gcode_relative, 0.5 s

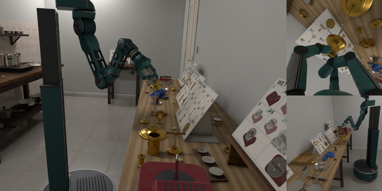R 411 -331 309, 58 -5 -81, -5 99 -10, 25, tips 0 -17 143, -19 -11 99, -21 12 158. Base. Camera 29 -1378 535, 29 92 -26, 96 -29 4

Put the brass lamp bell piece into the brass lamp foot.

G91 G1 X0.1 Y0.0 Z-22.4 A-0.3 B-0.3 C0.0 S10.1
